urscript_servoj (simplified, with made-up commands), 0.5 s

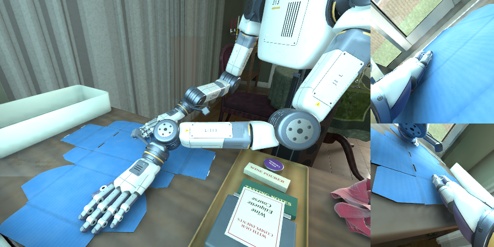R joints 7 15 -37 98 -8 -42 29, 530 -43 685, 31 10 -94, 89 30 33, 31, tips 55 104 74, 28 145 94, 4 155 100, -18 145 96, -40 121 87. L joints 29 7 -30 62 -36 -64 78, 683 230 679, 27 22 -94, -73 -59 -35, 32, tips 56 -104 74, 30 -146 92, 3 -157 98, -18 -148 94, -40 -124 82. Torso joints 655. Camera 632 576 1099, -26 -84 -47, -96 29 2
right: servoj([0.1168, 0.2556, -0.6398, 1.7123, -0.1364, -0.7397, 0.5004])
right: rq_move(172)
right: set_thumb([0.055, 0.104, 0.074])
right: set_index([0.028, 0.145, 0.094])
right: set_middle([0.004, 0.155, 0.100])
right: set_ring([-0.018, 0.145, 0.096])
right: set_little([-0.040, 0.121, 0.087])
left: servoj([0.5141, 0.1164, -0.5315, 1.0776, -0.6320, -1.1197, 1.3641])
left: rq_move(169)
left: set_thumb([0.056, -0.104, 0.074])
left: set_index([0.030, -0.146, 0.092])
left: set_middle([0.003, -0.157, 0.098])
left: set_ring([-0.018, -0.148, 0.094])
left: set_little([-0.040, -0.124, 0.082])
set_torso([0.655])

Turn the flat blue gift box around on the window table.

right: servoj([-0.0285, 0.2086, -0.6731, 1.8275, -0.4257, -0.8693, 0.7196])
right: rq_move(183)
right: set_thumb([0.056, 0.104, 0.075])
right: set_index([0.027, 0.143, 0.097])
right: set_middle([0.005, 0.148, 0.108])
right: set_ring([-0.018, 0.143, 0.098])
right: set_little([-0.040, 0.123, 0.085])
left: servoj([0.5451, 0.1615, -0.5874, 1.0543, -0.4173, -0.8603, 1.1186])
left: rq_move(211)
left: set_index([0.028, -0.143, 0.096])
left: set_middle([0.007, -0.144, 0.111])
left: set_ring([-0.016, -0.141, 0.102])
left: set_little([-0.040, -0.123, 0.085])
set_torso([0.654])
